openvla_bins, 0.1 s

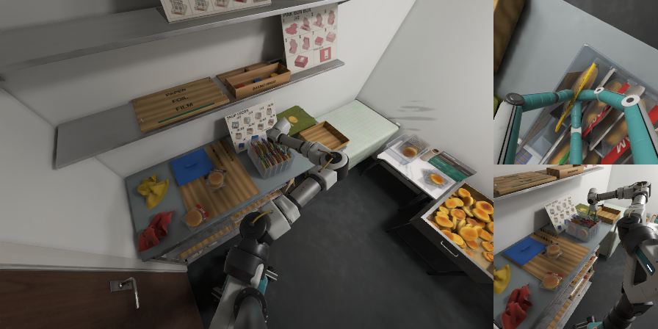R 275 -86 1162, 28 41 87, -82 57 0, 3, tips 0 -9 199, 6 4 199, -7 5 199. Base. Head -68 56. Camera 1054, 0 -55 -84

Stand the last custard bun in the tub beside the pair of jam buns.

128 127 127 128 128 128 0 128 128 128 128 128 128 128 128 128 128 128 128 128 128
